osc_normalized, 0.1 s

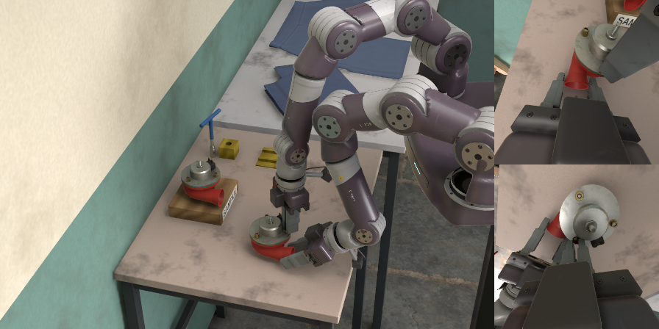R 406 -44 80, 0 0 -100, 39 -92 0, 9. L 407 2 27, 74 -29 -61, -38 -93 -1, 46. Base. Camera 506 1338 1269, 0 -81 -59, -100 2 -3

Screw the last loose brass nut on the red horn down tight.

[0.001, 0.013, -0.001, 0.002, 0.001, -0.343, 1.00, 0.000, 0.000, 0.000, 0.000, 0.000, 0.000, 0.19, 0.000, 0.000, 0.000]
